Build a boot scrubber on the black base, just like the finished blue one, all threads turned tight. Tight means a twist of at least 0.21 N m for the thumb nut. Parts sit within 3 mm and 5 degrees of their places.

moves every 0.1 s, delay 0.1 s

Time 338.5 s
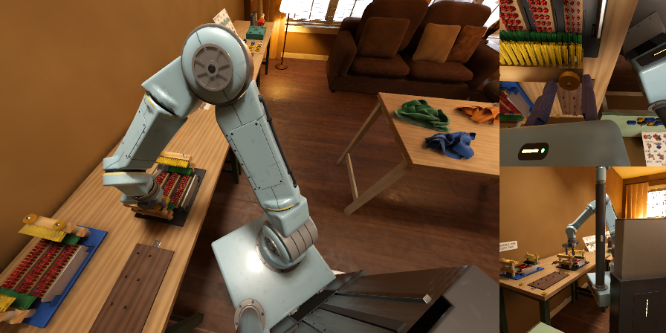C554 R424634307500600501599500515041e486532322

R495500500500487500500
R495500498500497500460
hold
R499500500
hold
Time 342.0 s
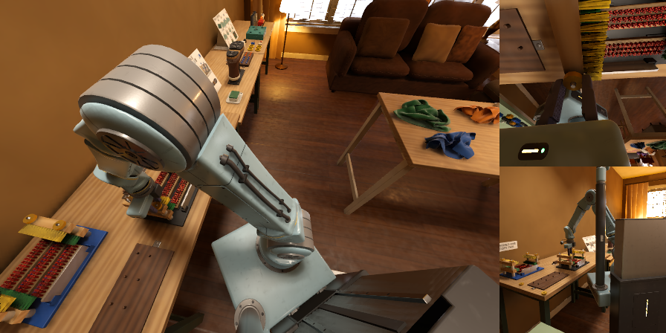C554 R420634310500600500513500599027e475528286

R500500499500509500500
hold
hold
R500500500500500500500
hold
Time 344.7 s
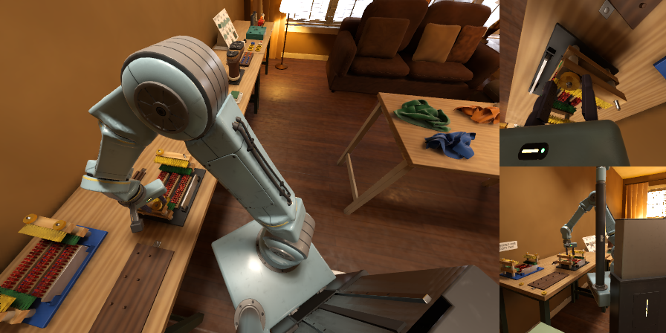C554 R416633303500600501421501439041e477528300

R509500497500442500500
R509500500500444500500
R510500501500445500500
R509500503500446500500e509501518
R508500505500446500500
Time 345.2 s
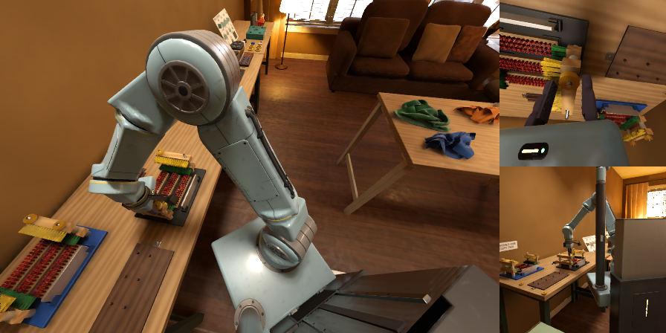C554 R421633302500600501529501404041e481528307

R506500507500447500500
R505500507500447500500
R504501508499448500500
R502500509499447500500
R500500508500450500500
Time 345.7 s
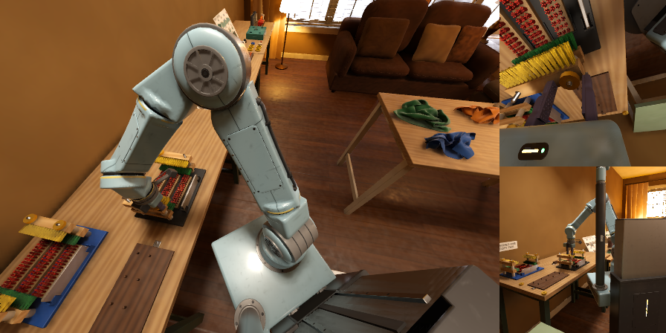C554 R424634305500600501597500475041e486530318

R499500507500456500500
R497501505500468500500
R495501501500485500500
R495500498500496500460
hold
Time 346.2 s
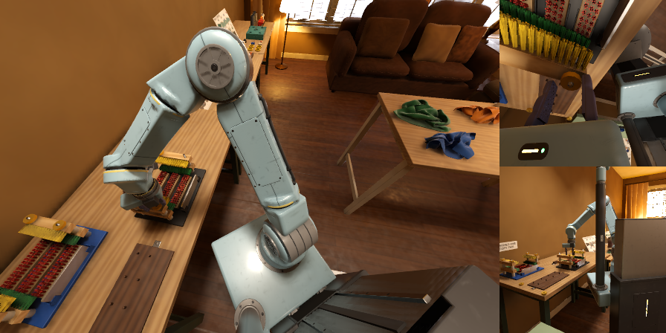C554 R423634308500600501591500542041e486534326

hold
R499500499
hold
hold
R500500499500506500500
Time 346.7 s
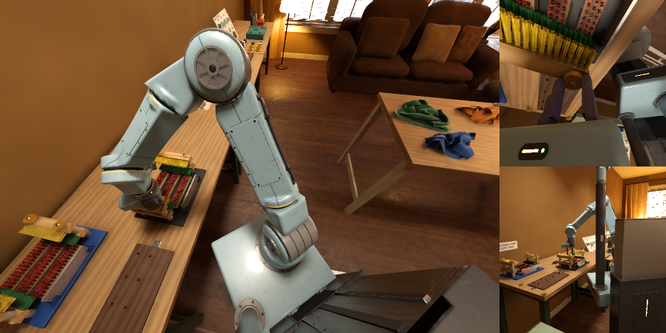C554 R423634308500600501591500542027e485534326

R500500498500517500500
R500500496500529500500
R500500495500541500500
R499500494500550500500
R498500494500554500500
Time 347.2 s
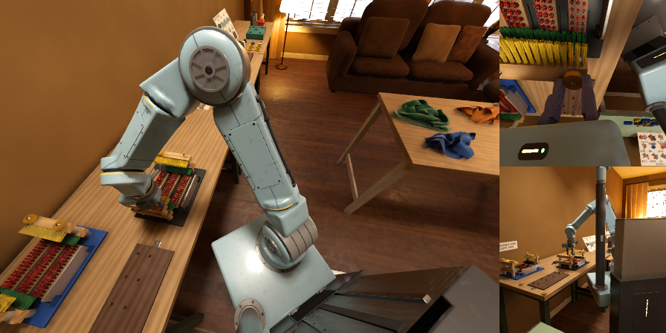C554 R423634306500600501600500501027e485532321

R497500494500555500500
R496500495500555500500
R495500496500554500500
R494500497500555500500e494498486
R494500498500555500500e494499487
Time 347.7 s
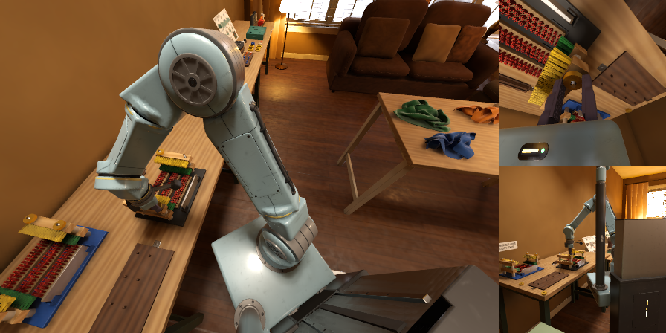C554 R421634304500600501552501414027e482529310

R494500499500555500500e493499487
R494500501500555500500e493500487
R494500502500555500500
R495500503500555500500
R496500504500555500500
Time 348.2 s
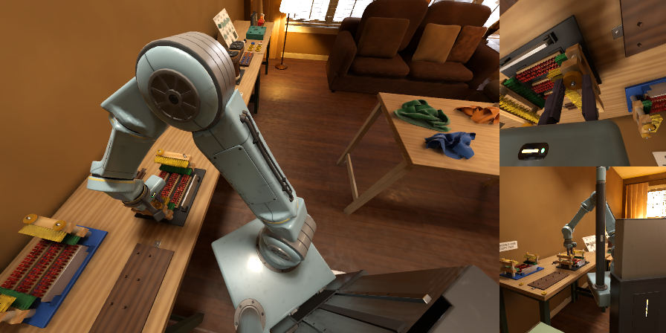C554 R418634303500600501451501413027e479528303

R497500504500550500500
R498500503500536500500
R499500502500525500500
R500500502500521500500
R500500502500519500500
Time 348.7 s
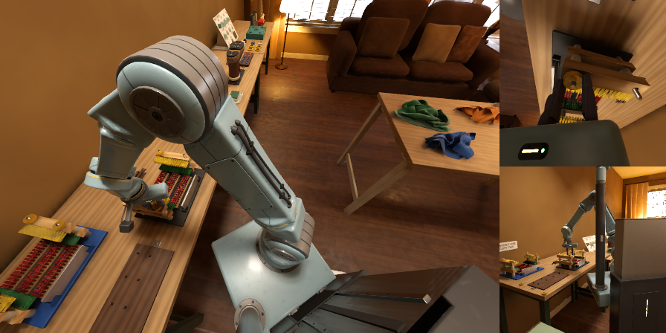C554 R416634305500600501403500474027e477528298

R500500502500520500500
R500500502500520500500
R500500502500520500500
R500500502500521500500
R500500501500521500500
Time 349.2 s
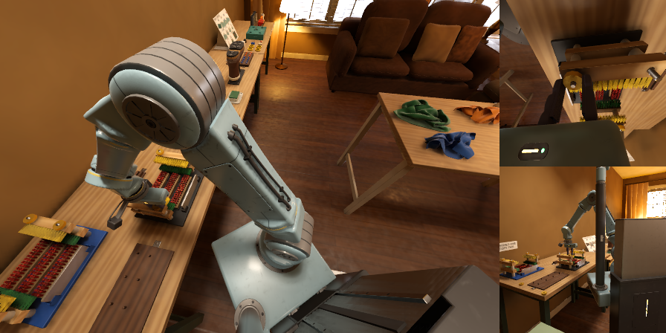C554 R416634307500600501401500512027e476528295

R500500501500518500500
R500500500500513500500
R500500500500509500500
R500500500500498500500
hold
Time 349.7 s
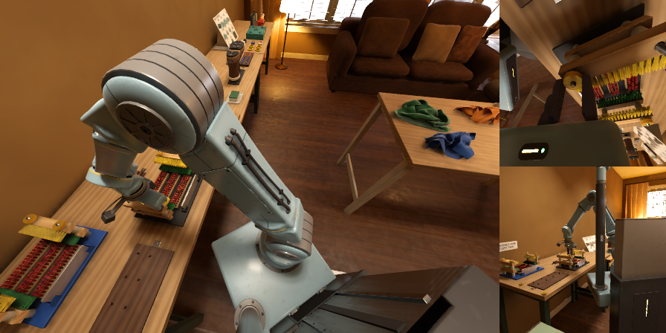C554 R417634308500600501408500540027e476528294

hold
hold
hold
R500500500500505500500
R500500501500509500500
R500500501500508500500
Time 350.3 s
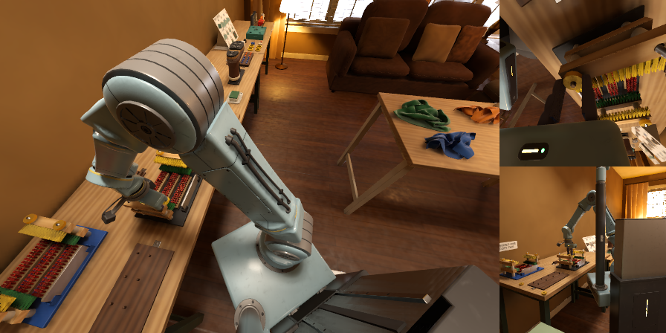C554 R417634308500600501408500538027e476528294

R500500500
hold
hold
R500500500500501500511
hold
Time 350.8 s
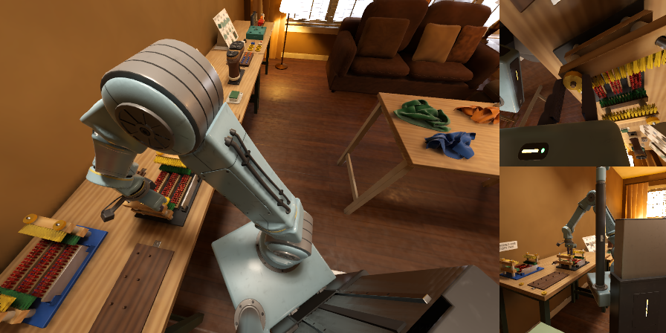C554 R417634308500600501410500544027e475528293

hold
hold
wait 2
R499493500
R496487499500498500500
R492485488500490500500
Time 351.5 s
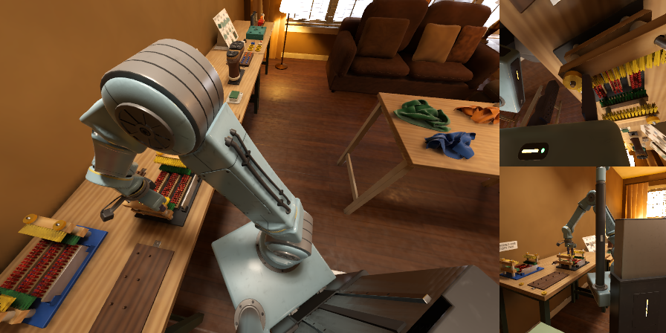C554 R417632308500600501410500545038e476528293

R488489475500481500506
R485498465500472500500
R483508459500467500500
R481513456500466500500
R481513455500466500500
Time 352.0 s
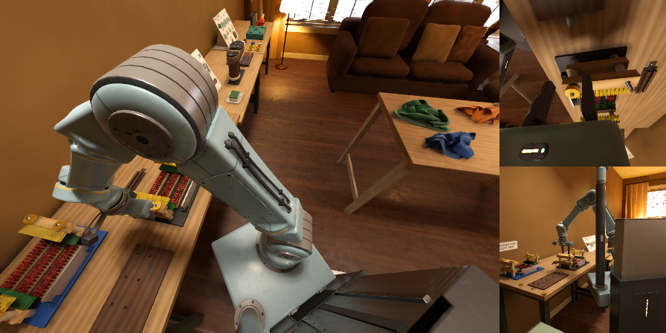C554 R410629296500600501401500512044e474529290

R481513456500466500500
R481513456500465500500
R481513456500465500500
R482513455499466500500
R482513455499466500500
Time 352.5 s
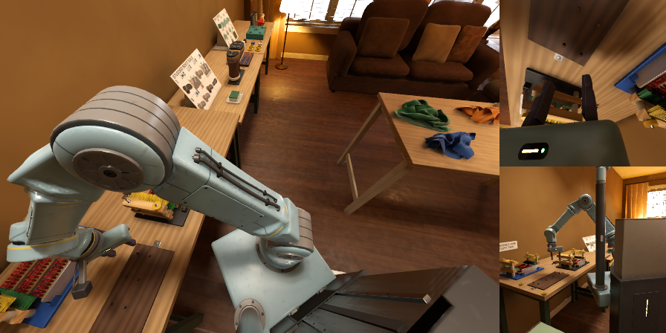C554 R400636271500600501415501448044e461537284

R481513456500466500500
R481513456500466500500
R481513455500465501500
R481513456500465501500
R482513455500466500500
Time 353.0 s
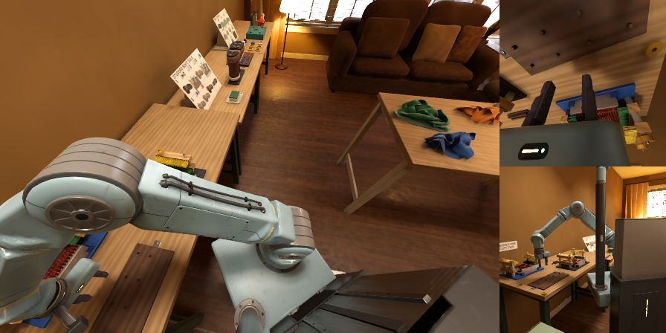C554 R388644244500600501472501404044e448549276

R481513456500466500500
R481513456499465500500
R483513458499468500500
R484511463500471501500
R489508473500479501500
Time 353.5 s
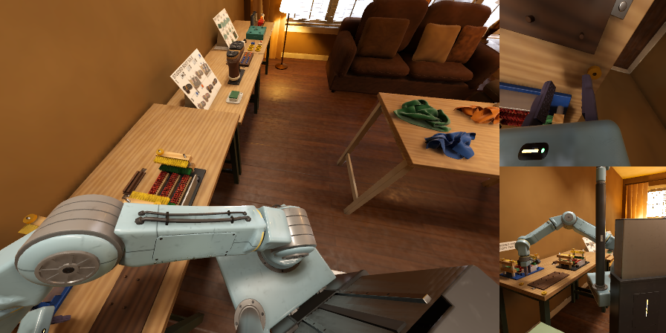C554 R378651220500600501536501407044e437566264

R493505484500488500500
R496502493500494500500
R499501498
hold
R500500500
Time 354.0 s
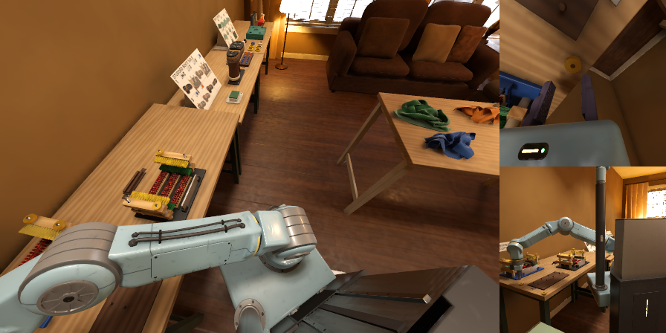C554 R374654211500600501557501418044e435574257

R500500500
R501504500
R501509499
R502516499
R503520499
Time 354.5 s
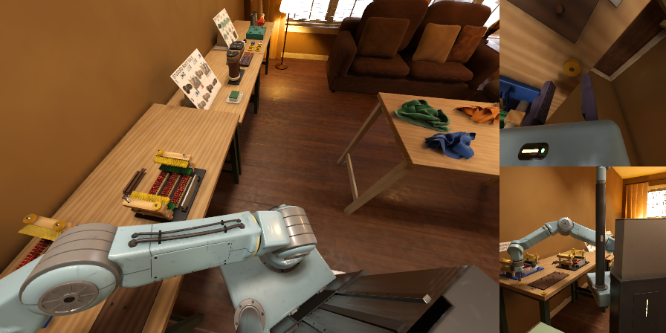C554 R375657211500600501556501417044e434575257

R502519499
R501515500
R498509503
R496504505
R497501504
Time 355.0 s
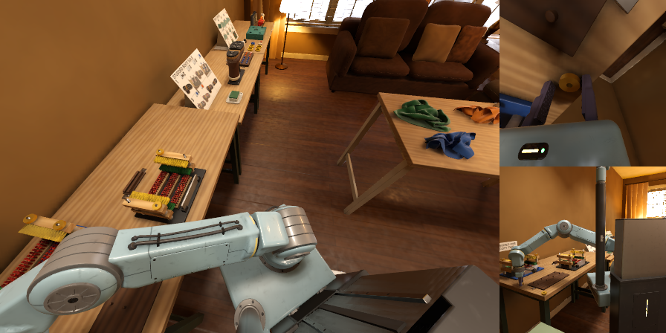C554 R375664212500600501556501417044e433579257

hold
hold
R500500500500501500460
R500500500500501500460
R500500500500500500460
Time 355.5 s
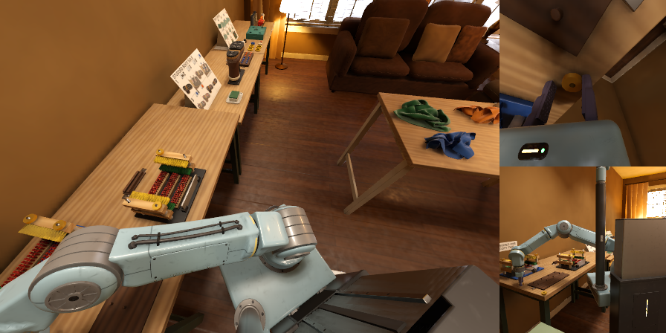C554 R374665212500600501556501417037e432579257

R500500500500499500468
hold
hold
hold
hold
R500492500
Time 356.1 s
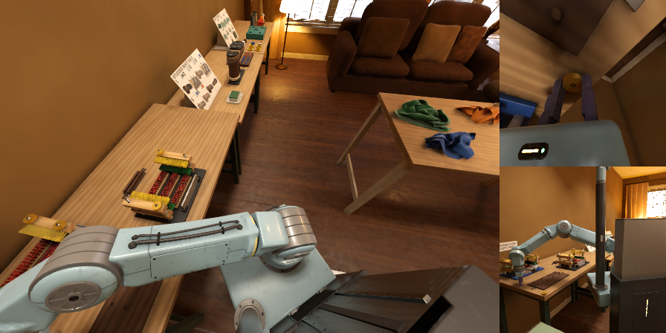C554 R374665212500600501556501417027e432579257

R500484503500499500500e503491507
R504478517500493500500
R508477534500485500500
R511476546499479500500
R513479552500476500500
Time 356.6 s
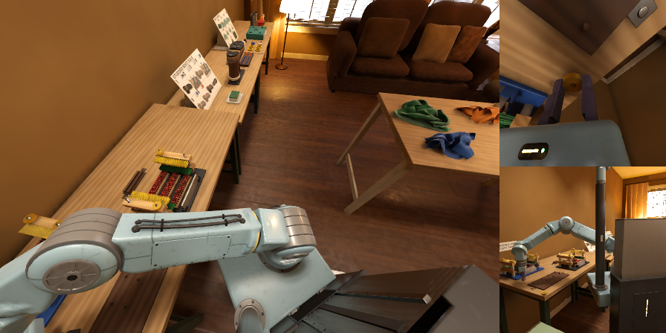C554 R376656220499600501566501425027e435571265

R514480554500475500500
R514480555500474500500
R514480556500474500500
R514481554500475499500
R514481555500474499500
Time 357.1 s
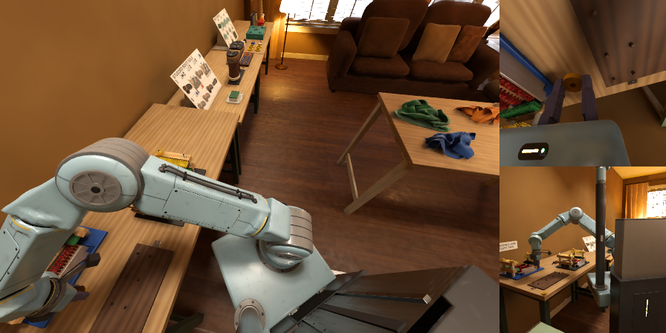C554 R383646247499600501591501459027e444555290

R513481556500474500500
R513480555500475500500
R514480555500474500500
R514481555500474500500e528490536
R514481555500475500500e528492534
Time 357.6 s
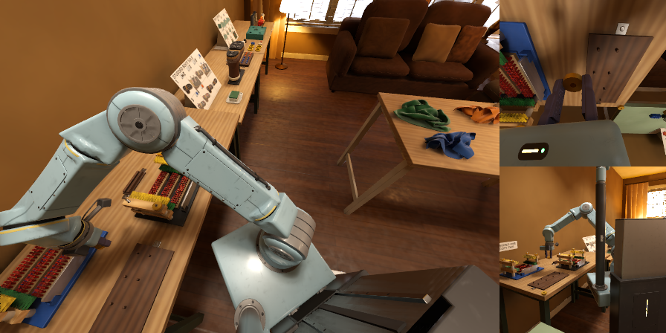C554 R392634280499600500599501512027e458546311

R513482551500476499500
R512484546501478499500
R508490534501484500500
R505495520500490500500
R502498509
